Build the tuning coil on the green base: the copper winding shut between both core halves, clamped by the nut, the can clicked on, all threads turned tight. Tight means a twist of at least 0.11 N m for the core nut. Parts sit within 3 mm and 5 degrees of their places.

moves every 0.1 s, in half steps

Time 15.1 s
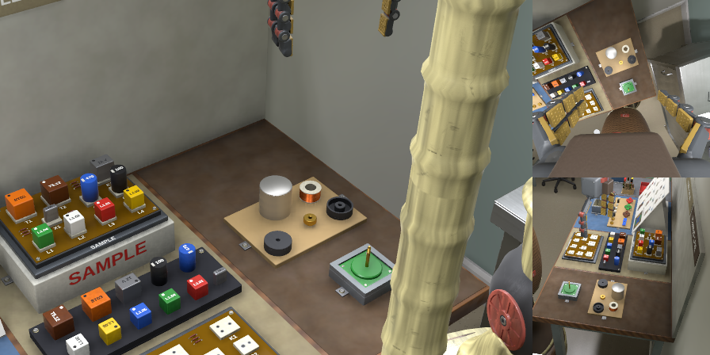C537 R528640507500600500594500533132e563534415

R504498499500500500460
R505508503500490500460
R510526510500476500460
R517554521500464500500
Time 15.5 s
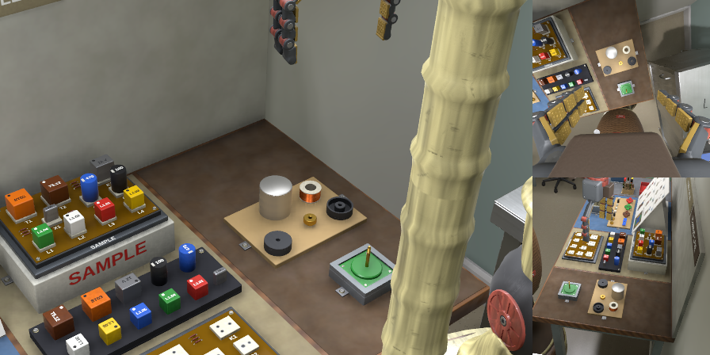C537 R529642508500600500592500540131e562535417

R522582530500462500460
R526602536500460500460
R525608534500460500460
R524610530502462502460
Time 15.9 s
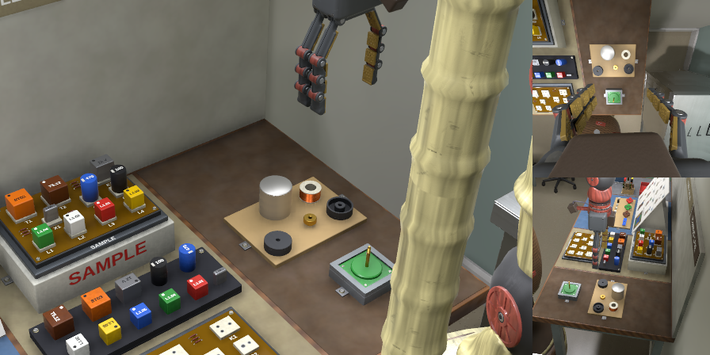C537 R533665516500600499575501567095e560540429

R521612524502462502460
R516610519502460502466
R513606516502460500500
R510594508502462500500
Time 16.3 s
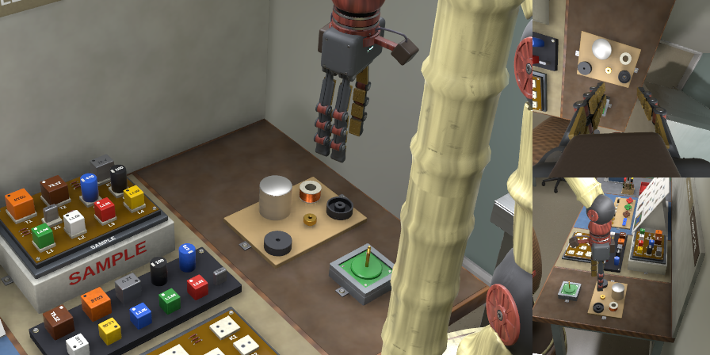C537 R536685520500600499556501583063e557548443

R505578503502462500500
R502556500502460502500
R502534500502460502500
R502516500502470502500
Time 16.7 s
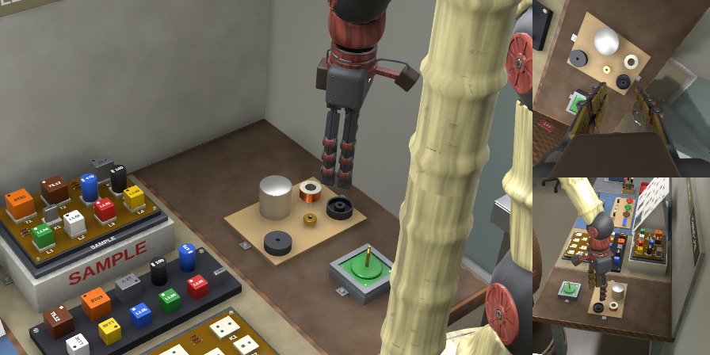C537 R537699521500600500528500596056e556554450

hold
R502498498
hold
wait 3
R504494497
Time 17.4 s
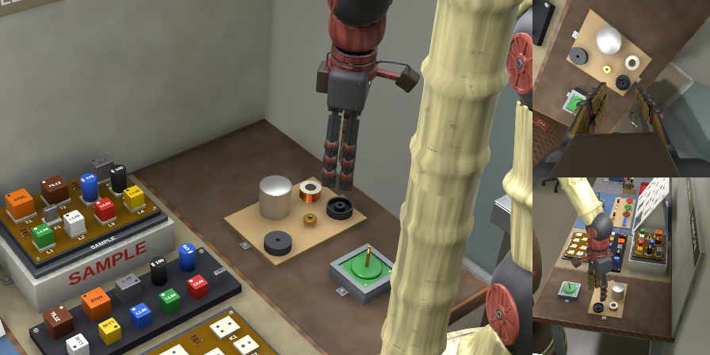C537 R537699521499600500525500597056e556554451

hold
hold
hold
R502500500
R502516500
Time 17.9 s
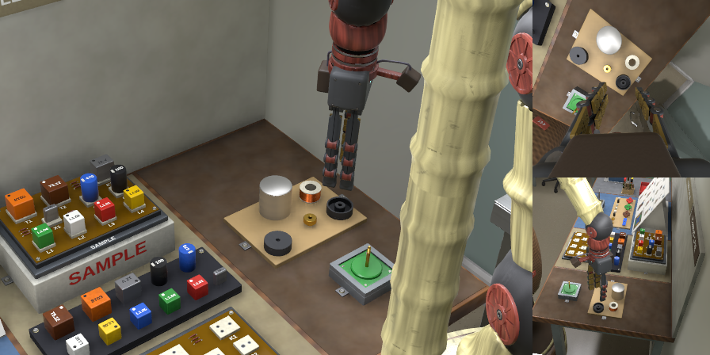C537 R537699520499600500526500597056e556554450

R504536499
R504552501
R505554503500500500500
R504550501
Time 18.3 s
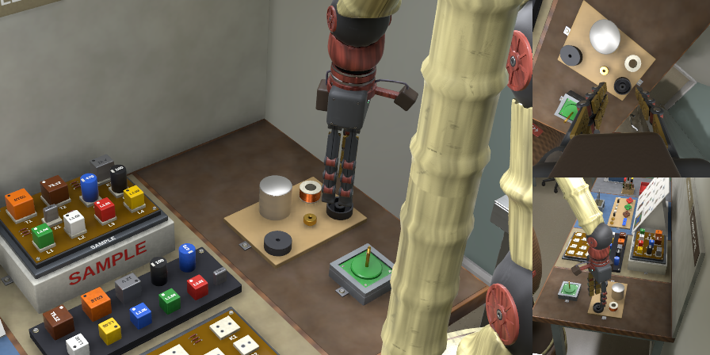C537 R537707521500600500526500597056e555559456

R504540499
R504528499
R504520497500500500481
R502512498
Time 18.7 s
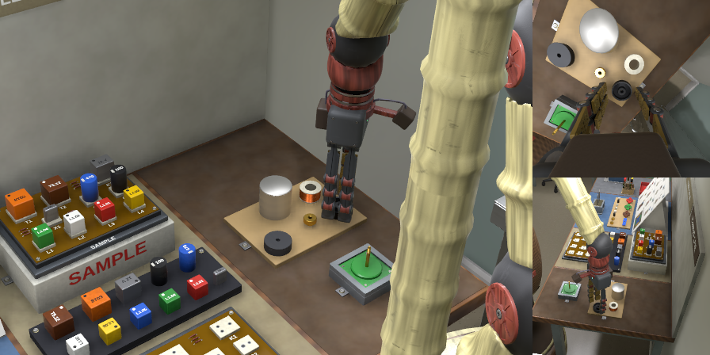C537 R538716521500600500526500597056e554563460

hold
R500498500
hold
hold
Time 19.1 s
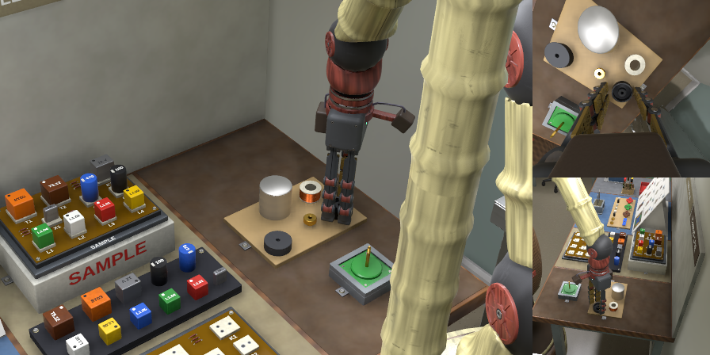C537 R537717521500600500526500597047e553564461

hold
hold
hold
R504484491500500500495
R506468478
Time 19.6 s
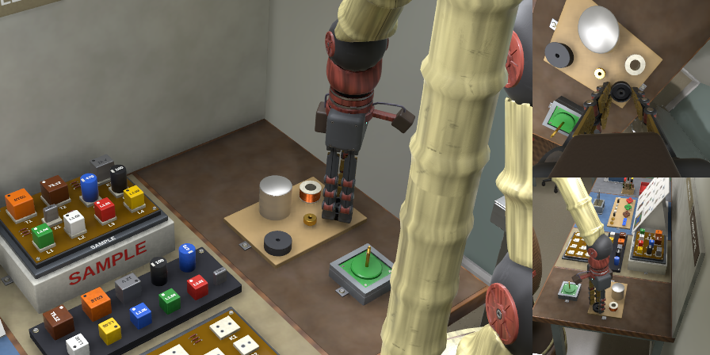C537 R538716521500600499526501597041e554564460

R511450451
R516440425
R518438409
R517444405
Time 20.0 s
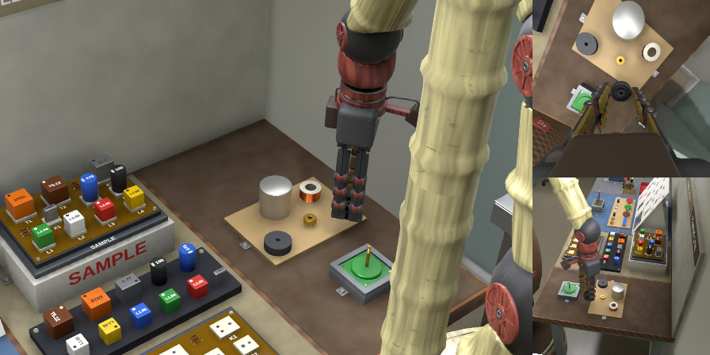C537 R540706508500600501526499597041e557553446

R518456407
R517466413
R516480425
R512494440
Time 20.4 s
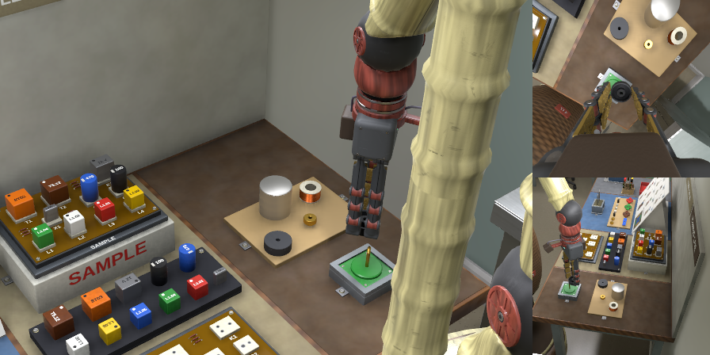C537 R543699490500600501526500597040e560545432

R509508464
R505512485
R503508495
hold
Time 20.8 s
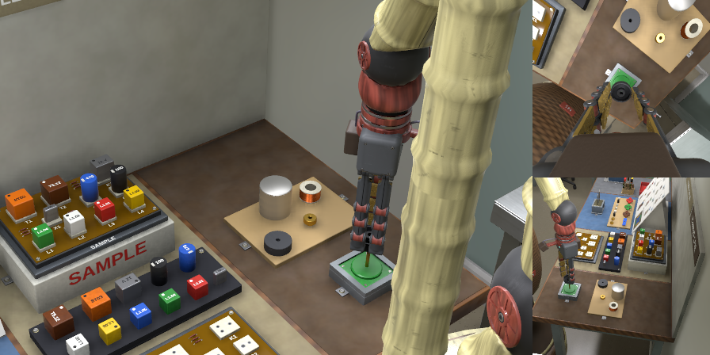C537 R544701486500600499526501597040e560545431

hold
R502496498
hold
R502500500
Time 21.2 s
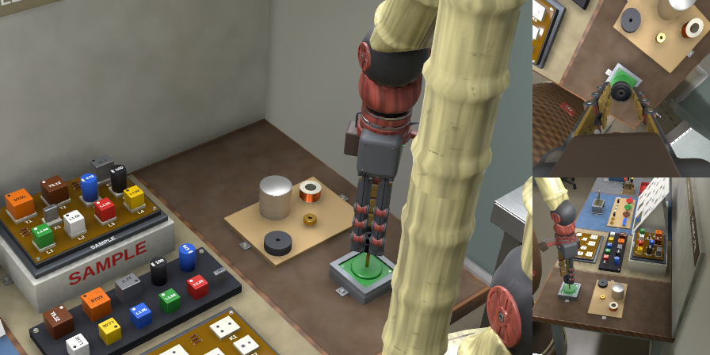C537 R544701485500600500526500597040e560545431

R504502499
R506504499
R504506499
R502510498
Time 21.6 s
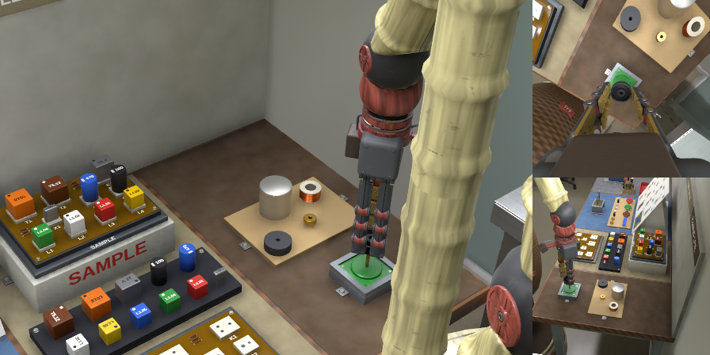C537 R545703486500600500526500597040e560546432

R502510498
R502510498
R502508500
R502508498
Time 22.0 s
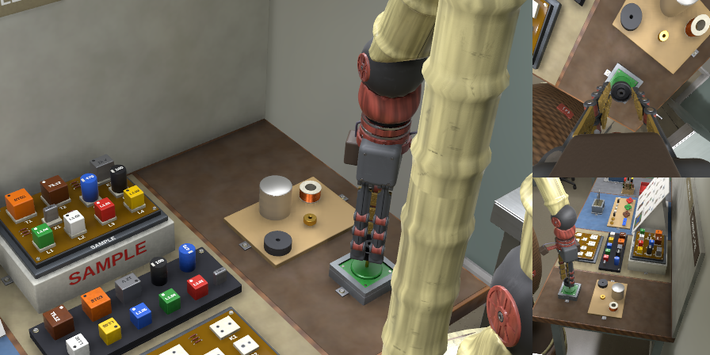C537 R545705486500600499526501597040e560547434

R502508498
R502510498
R502510500
R502508500
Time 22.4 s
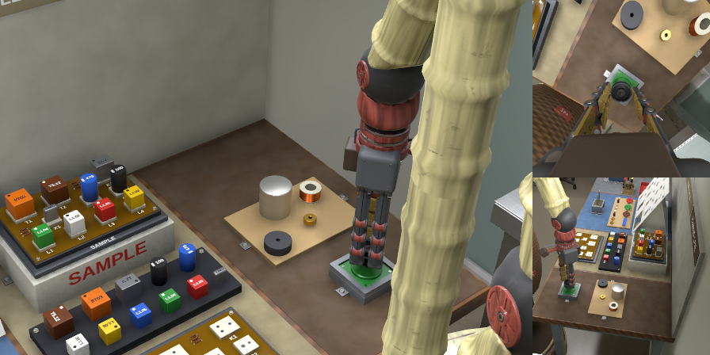C537 R544707486500600500526500597040e559548436

R504508497
R504510497
R502510498
R502508500
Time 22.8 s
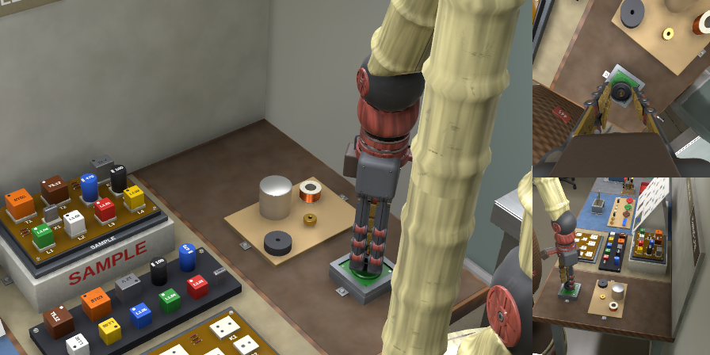C537 R545710486500600500526500597040e558550438

R502508500
R502508500
R502508498
R502504498
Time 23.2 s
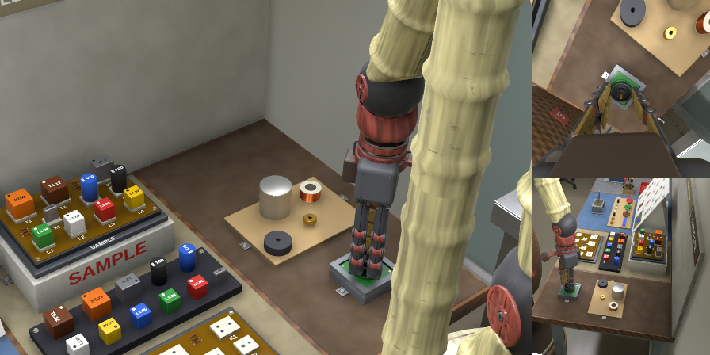C537 R545712486500600500526500597041e558551439

R502496498
hold
hold
hold
hold
hold
R502498500500500500510
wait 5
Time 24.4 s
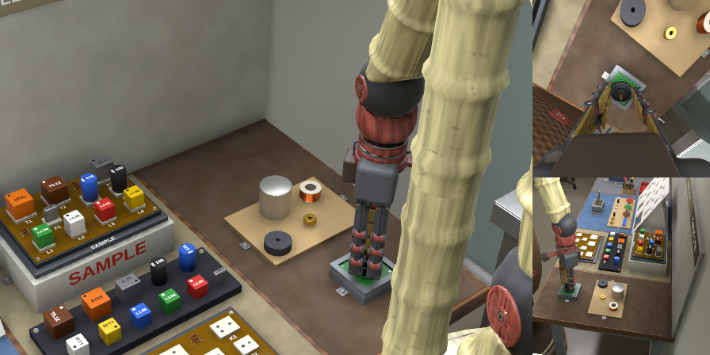C537 R545712486500600500526500597040e558551439

hold
hold
hold
hold
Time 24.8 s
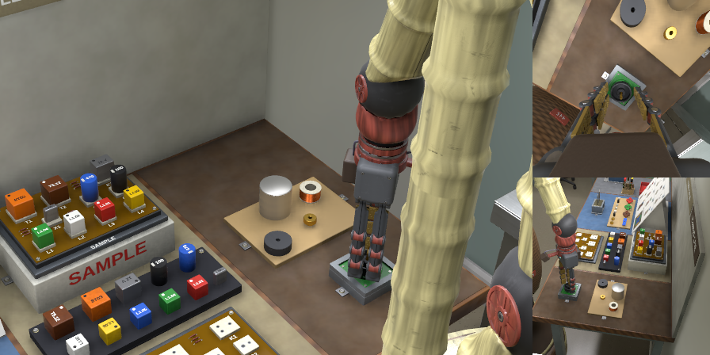C537 R545713486500600499526500597051e558551439

R502496498
R502484498
R502468500502498502500
R498444511502496502500
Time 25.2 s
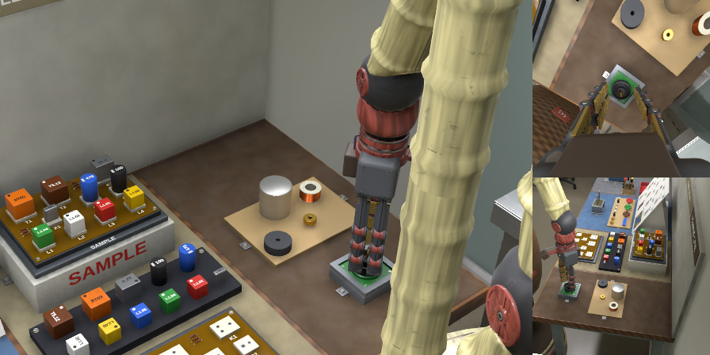C537 R544710486500600500525500597051e559549437

R492428522500494500500
R481436549498492500500
R471460577500492500500
R464488595500492500500
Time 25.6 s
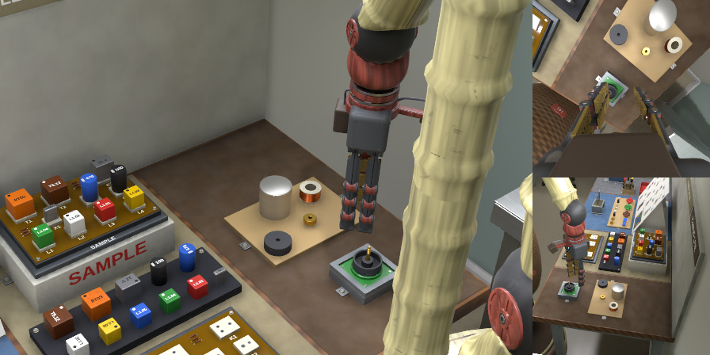C537 R540698497500600500520500598051e559546434

R463504597500492500500
R464516595500492500500
R465522591500492500500
R468528584502492500500
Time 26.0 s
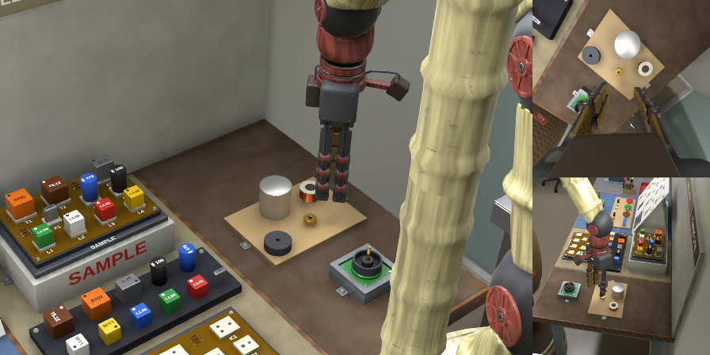C537 R532702517500600499514501599051e554554449

R468530576502492502500
R476530562502494502500
R483528546502494502500
R491522528502492502500
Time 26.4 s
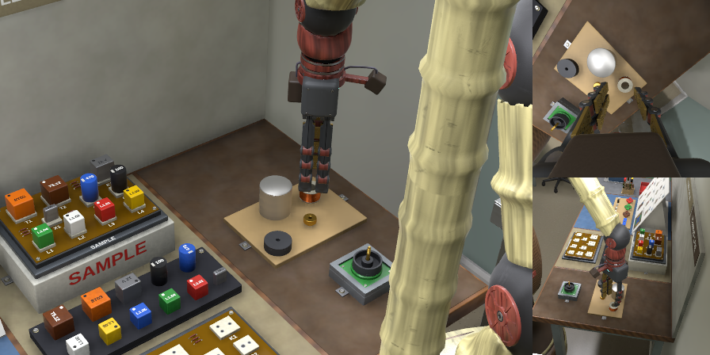C537 R527709530500600499509501600051e549563460

R496514513502492502500
R500506502
R502500500502498500500
hold
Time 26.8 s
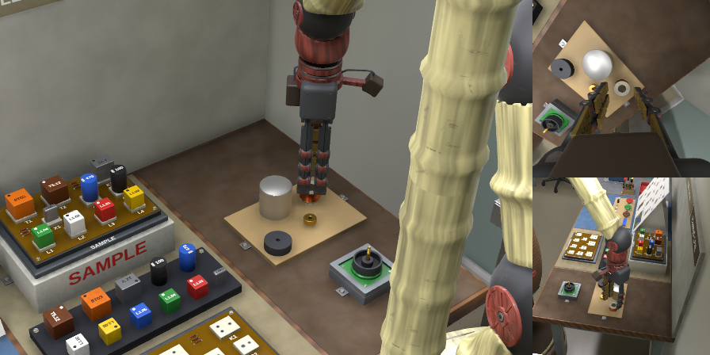C537 R526710530500600500506500600051e549565462

hold
R502506500
R502512500
R502518498
